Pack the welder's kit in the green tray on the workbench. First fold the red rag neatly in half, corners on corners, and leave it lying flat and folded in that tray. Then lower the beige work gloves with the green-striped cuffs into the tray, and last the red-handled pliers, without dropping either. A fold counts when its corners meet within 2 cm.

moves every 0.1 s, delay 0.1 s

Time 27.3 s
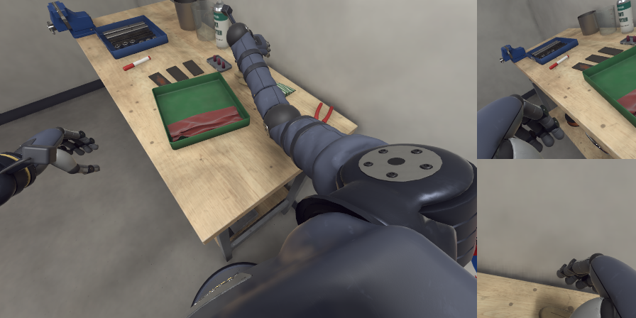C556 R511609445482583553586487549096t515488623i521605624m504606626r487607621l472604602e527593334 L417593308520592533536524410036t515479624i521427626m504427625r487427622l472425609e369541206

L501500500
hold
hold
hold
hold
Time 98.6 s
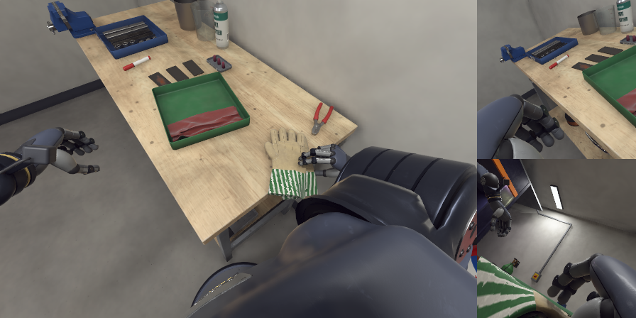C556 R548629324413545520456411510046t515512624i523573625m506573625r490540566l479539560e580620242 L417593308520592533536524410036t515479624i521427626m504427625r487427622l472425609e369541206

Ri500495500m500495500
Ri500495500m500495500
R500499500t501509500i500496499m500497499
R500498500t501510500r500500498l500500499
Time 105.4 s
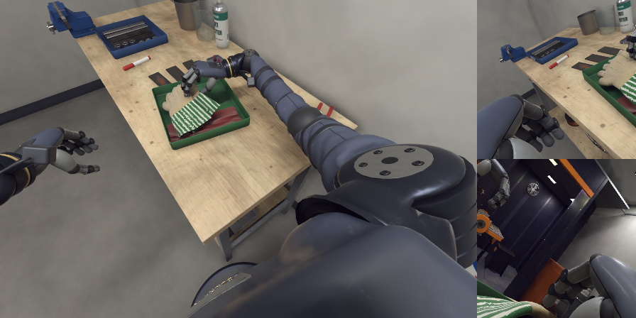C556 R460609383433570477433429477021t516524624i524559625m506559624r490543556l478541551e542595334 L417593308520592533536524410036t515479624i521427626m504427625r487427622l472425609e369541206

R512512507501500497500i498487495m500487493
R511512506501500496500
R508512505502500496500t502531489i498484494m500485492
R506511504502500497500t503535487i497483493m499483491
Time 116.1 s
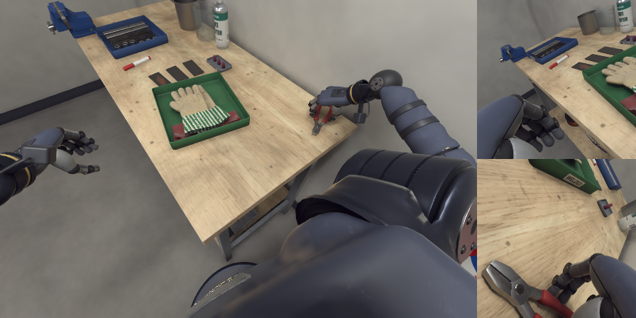C556 R574629378511596524413497550042t514517624i524573625m506573625r490540559l479540554e610592281 L417593308520592533536524410036t515479624i521427626m504427625r487427622l472425609e369541206

R501495500
R497491500499499500500
R492487500500498500500i497479494r500501499l500501498
R486487501500497500500
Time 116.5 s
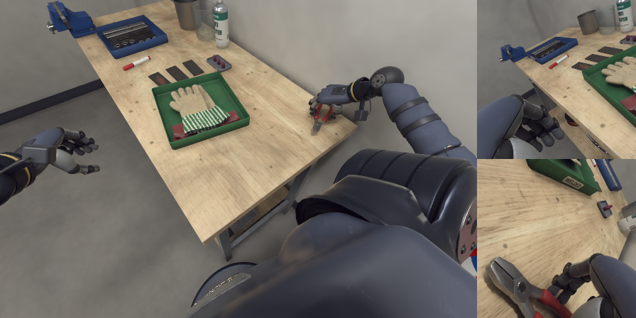C556 R573626378510597523413497549041t515517624i524574626m506573625r490541557l478541553e610591282 L417593308520592533536524410036t515479624i521427626m504427625r487427622l472425609e369541205

R481489501500496500500
R479491501500496500500r499502499
R481492501500496500500
R487494500500497500500
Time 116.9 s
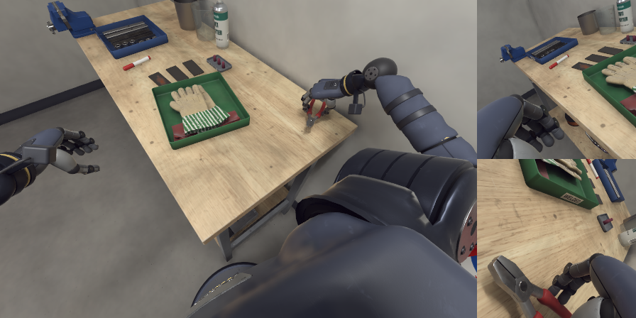C556 R565622378509597524410498544041t516517624i523574626m506573625r490542556l478542551e610589286 L417593308520592533536524410036t515479624i521427626m504427625r487427622l472425609e369541206

R494497500
hold
Rt503541486
hold
R493497502501498501500
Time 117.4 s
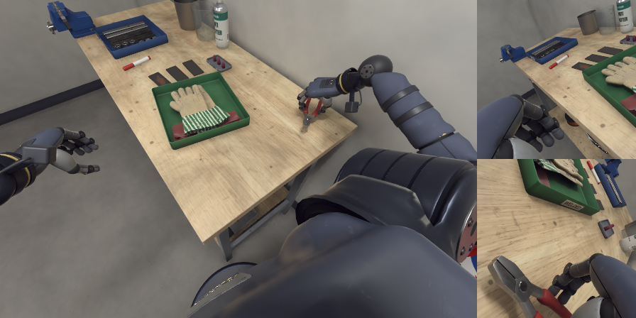C556 R562621378509597524409498542041t515517624i523574626m506573625r490543556l478542551e610588288 L417593308520592533536524410036t515479624i521427626m504427625r487427622l472425609e369541206

R482494507502494502500
R471492511502492503500
R465490514503490503500
R462489516503489504500
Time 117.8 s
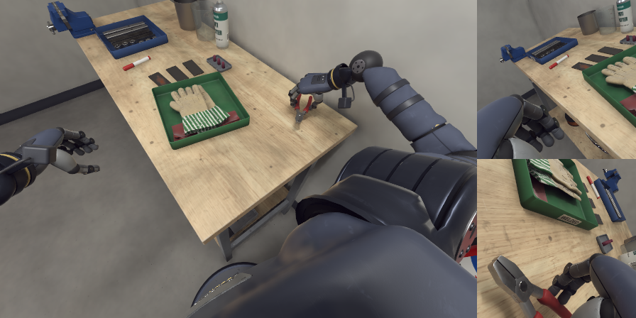C556 R553619382503596527406494534041t515517624i523574626m506573626r490543556l478542551e609587293 L417593308520592533536524410036t515479624i521427626m504427625r487427622l472425609e369541206

R459489517503488505500e492481531
R458489517504488505500
R458488517504488505500
R460489516504488505500
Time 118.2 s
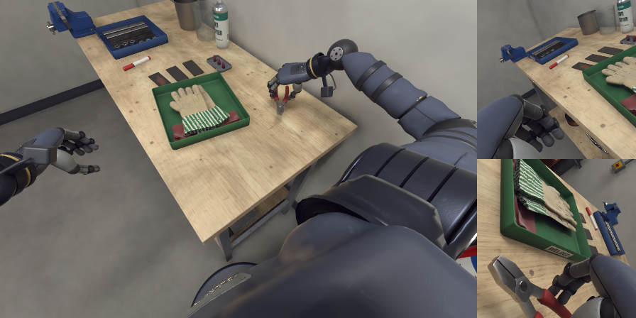C556 R532614391490594531402485513041t515517624i523574626m506573626r490543556l478542551e603577310 L417593308520592533536524410036t515479624i521427626m504427625r487427622l472425609e369542206

R463490515503489504500t502541486
R463492514503490504500
R460493515502489506500
R457495514501489507500
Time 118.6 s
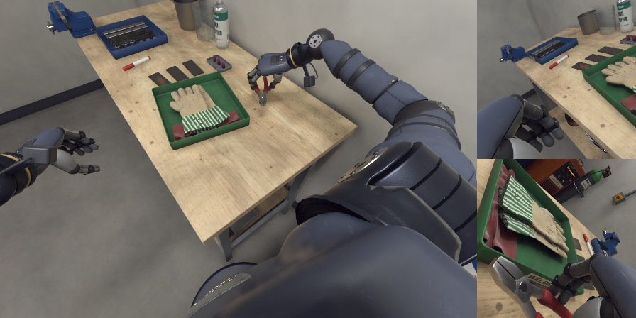C556 R517611397481592533402480498041t515517624i523574626m506573626r490543556l478542551e595578319 L417593308520592533536524410036t515479624i521427626m504427625r487427622l472425609e369542206

R456496514501489507500
R457498513500489506500
R457498512500490506500
R457499512500490507500
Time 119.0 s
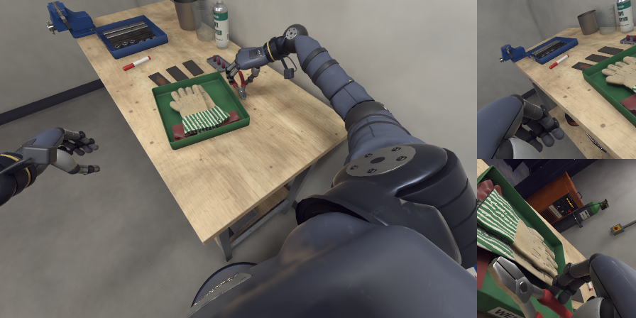C556 R497610403466590528406470482041t514517624i523574626m506573626r490543556l478542551e575587329 L417594308520592533536524410036t515479624i521427626m504427625r487427622l472425609e369542206

R458502513499489507500
R461506512499489507500
R472512507500493505500
R485517503500497504500
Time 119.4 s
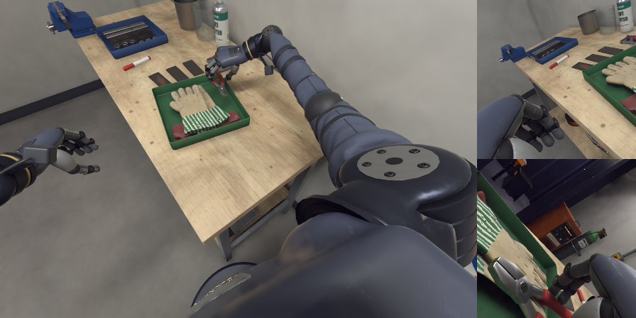C556 R479612408453586520414460468041t514517624i523574626m506573626r490543556l478542551e552587337 L417594308520592533536524410036t515479624i521427626m504427625r487427622l472425609e369542205

R495519502499499503500
R500518501499500502500
R500517501500500502500
R499514501
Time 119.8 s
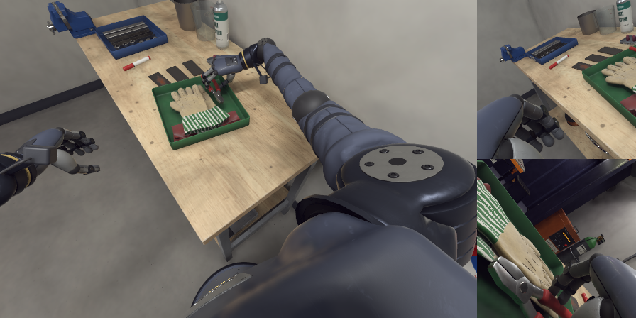C556 R476621409449584518416457466041t514517624i523574626m506573626r490543556l478542551e544587338 L417593308520592533536524410036t515479624i521427626m504427625r487427622l472425609e369542206

R499507499
R500501499500500500500
hold
hold
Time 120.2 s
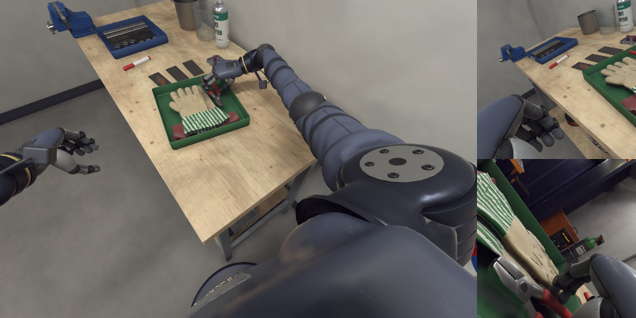C556 R476624409448584518417456466041t514517624i523574626m506573626r490543556l478542551e542587338 L417594308520592533536524410036t515479624i521427626m504427625r487427622l472425609e369542206

R501502500501500496500
R501505501502500492500
R501505500502499492500
R501504500502499494500
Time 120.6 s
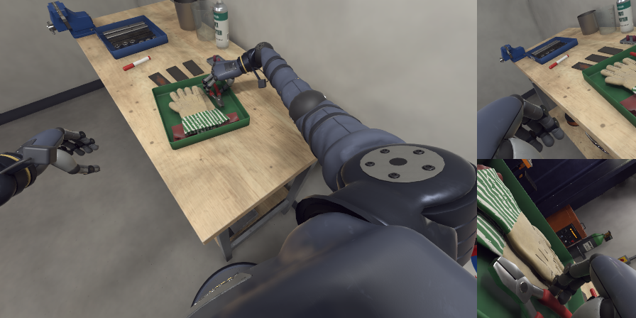C556 R476625410455587519414463465041t514517624i523574626m506573626r490543556l478542551e542587338 L417594308520592533536524410036t515479624i521427626m504427625r487427622l472425609e369542206

R501502500501500496500
hold
hold
hold
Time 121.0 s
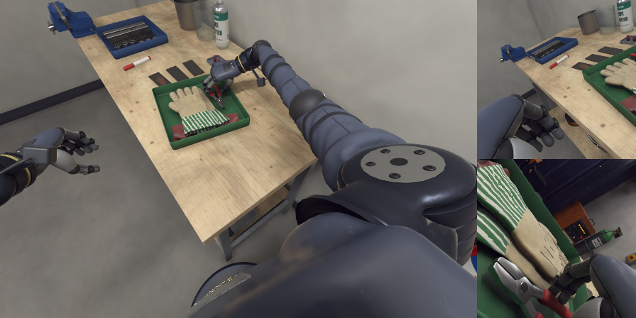C556 R476626410459589520412467465041t514518624i523574626m506573626r490543556l478542551e542586339 L417594308520592533536524410036t515479624i521427626m504427625r487427622l472425609e369542206

R500501500t502531492i499484496m500484494
Rt501511498i500494499m500494498
Rt500499500i500501500m500501500
Rt500498500i499502500m500502500
Rt500497500i499503500m500503500
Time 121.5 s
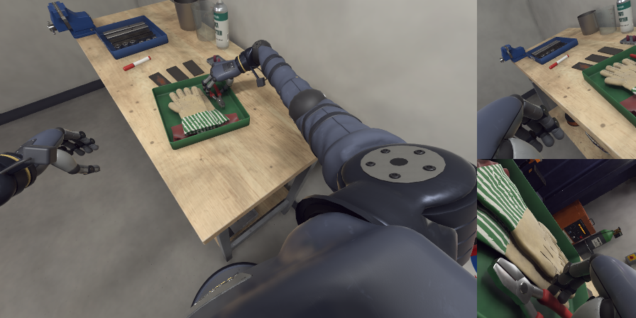C556 R476626410459589520412468465044t513516624i524575626m506574626r490543556l478542551e542586339 L417594308520592533536524410036t515479624i521427626m504427625r487427622l472425609e369542206

Rt500495500i500504500m500505500
Rt501491500i500508500m500506500r500498504l500498504
Rt502491500i500508500r500499504l500499503
Ri500507499r500498507l501498505
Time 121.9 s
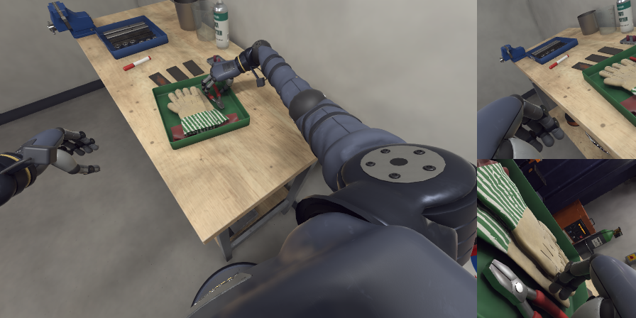C556 R476626410459589520412468465050t513516624i523581626m506580626r490542558l478540553e542586339 L417594308520592533536524410036t515479624i521427626m504427625r487427622l472425609e369542206

Rt502492500l501500503
Rt503492500r500499505l500500503
Rt503491500i501501500r500500502l500500502
Rr500500502
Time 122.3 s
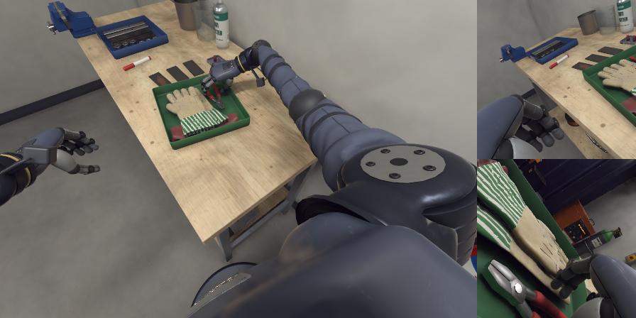C556 R476626410459589520412468465054t514514624i523585625m506582626r490540565l478540557e542586339 L417594308520592533536524410036t515479624i521427626m504427625r487427622l472425609e369542206

R501501500t503491500i501500500l501500501
Ri500499500l501500501
Rt503492500
R502501500l500499501
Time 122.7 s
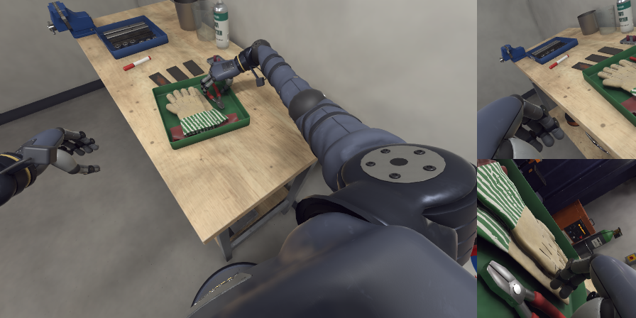C556 R476625410459589520412468465056t515512624i524584625m506582626r490540566l479540559e542586339 L417594308520592533536524410036t515479624i521427626m504427625r487427622l472425609e369542206

Ri500499500
hold
Ri500498500
hold
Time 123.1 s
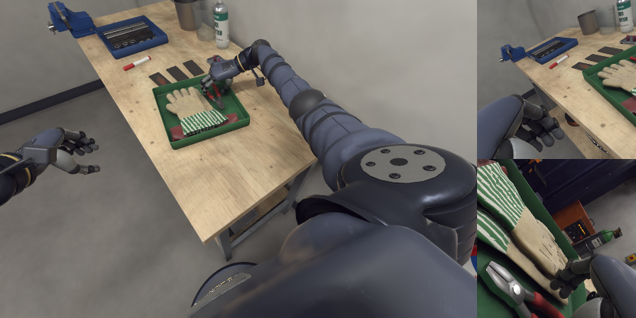C556 R476625410459589520412468464056t515511624i524583625m506582626r490540566l478539560e542586339 L417594308520592533536524410036t515479624i521427626m504427625r487427622l472425609e369542206

R502500500
R502493500
R501484500t501495501
R501477498
R501475495500501501500t498501500
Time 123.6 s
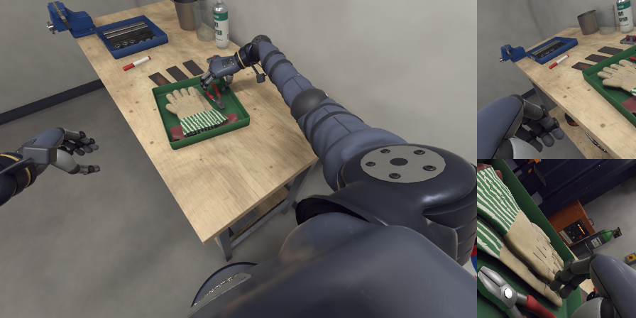C556 R476621409459589520412468465061t517506625i524582625m506582626r490540566l478539560e543586339 L417594308520592533536524410036t515479624i521427626m504427625r487427622l472425609e369542206

R503483492499507502500t498505500
R505492489497514503500t498506499e535517487
R507498486496517503500e540518483
R508500484497517503500
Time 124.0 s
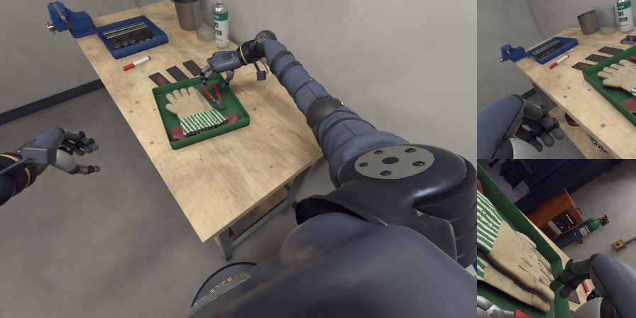C556 R478615406460589524409465479056t515511624i524582625m506582626r490540566l478539560e553590336 L417594308520592533536524410036t515479624i521427626m504427625r487427622l472425609e369542206

R508501483497517504500
R507500483497517504500
R507500483497517503500
R507500484496517503500
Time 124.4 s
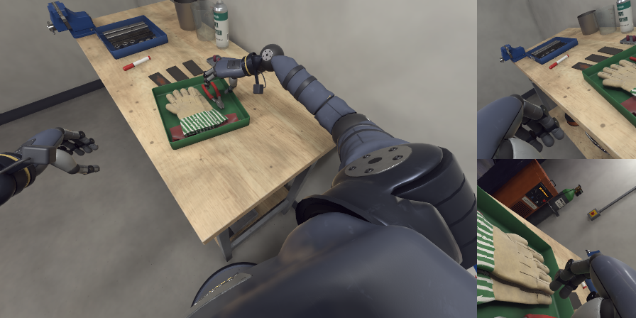C556 R481615398463588530409460505055t515512624i524582625m506582626r490540566l478539560e570595327 L417593308520592533536524410036t515479624i521427626m504427625r487427622l472425609e369542206

R507501484496517503500
R507501484497517503500
R507500483497517504500
R506500483496517504500
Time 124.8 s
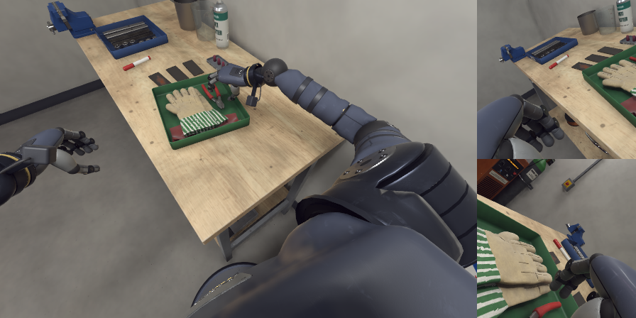C556 R485615391468588536417456534055t515512624i524582625m506582626r490540566l478539560e583595319 L417593308520592533536524410036t515479624i521427626m504427625r487427622l472425609e369542206

R506502485496517503500
R506504487497517502500
R505511491498512502500
R503517495499506501500
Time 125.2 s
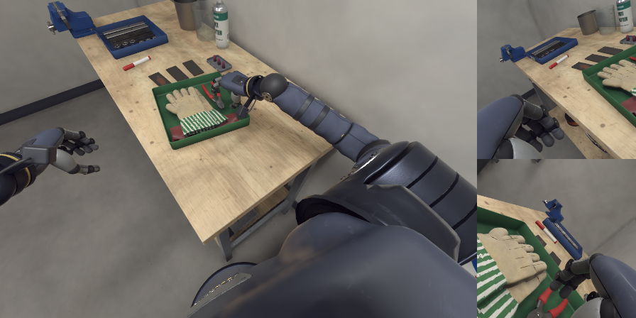C556 R487616385472588538428454552055t515512624i524582625m506582626r490540566l478539560e583602313 L417593308520592533536524410036t515479624i521427626m504427625r487427622l472425609e369542206

R501518498
R500515499
R500511500
R500508500
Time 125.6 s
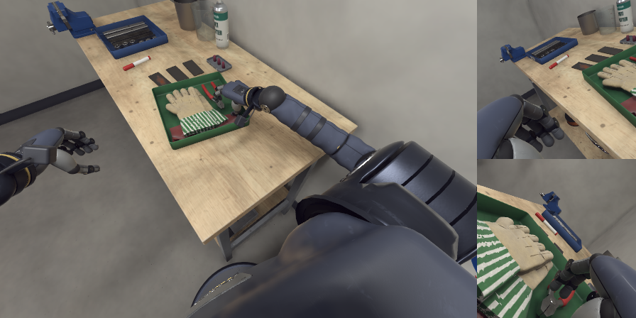C556 R488623384473588539430455555055t515512624i524582625m506582626r490540566l478539560e582607308 L417593308520592533536524410036t515479624i521427626m504427625r487427622l472425609e369542206

R500504503
R501502506
R501502509
R501502511t501498501
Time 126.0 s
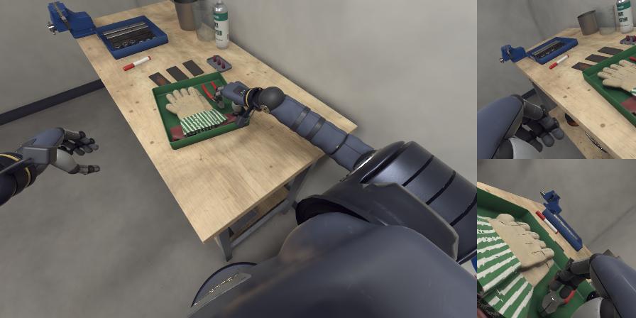C556 R488624387473588539430455555053t515514624i524582625m506582626r490540566l478539560e582607309 L417593308520592533536524410036t515479624i521427626m504427625r487427622l472425609e369542206

hold
hold
R501502501t500497500
Rt500496500
hold
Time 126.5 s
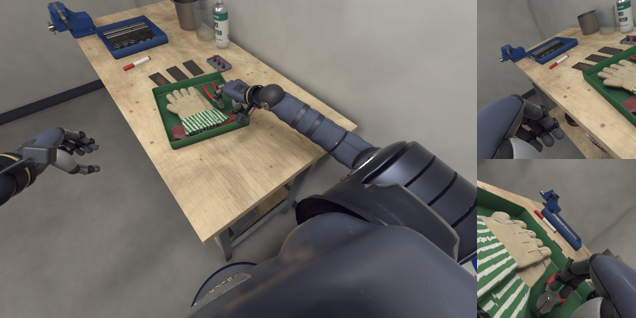C556 R488624388473588539430455555053t516514624i524582625m506582626r490540566l478539560e582606310 L417593308520592533536524410036t515479624i521427626m504427625r487427622l472425609e369542206

R500502505t499496500
R500502509t499495500
R499502511
R499502511
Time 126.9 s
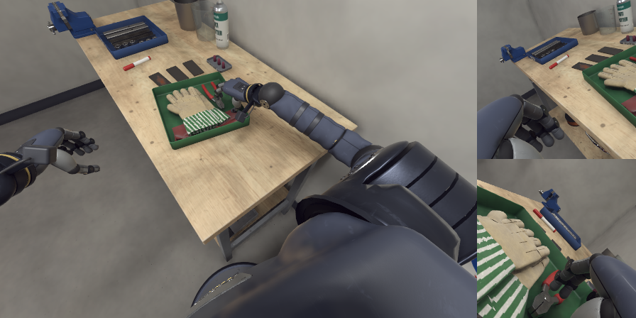C556 R488624391473588539430455555055t515512624i524582625m506582626r490540566l478539560e580605312 L417593308520592533536524410036t515479624i521427626m504427625r487427622l472425609e369542206

R500502508
hold
hold
hold
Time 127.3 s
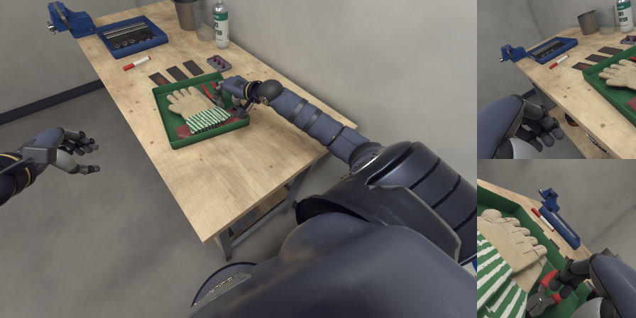C556 R488624393473588539430455555056t515511624i524582625m506582626r490540566l478539560e580605313 L417593308520592533536524410036t515479624i521427626m504427625r487427622l472425609e369542206

Rt499498500
hold
hold
hold
hold
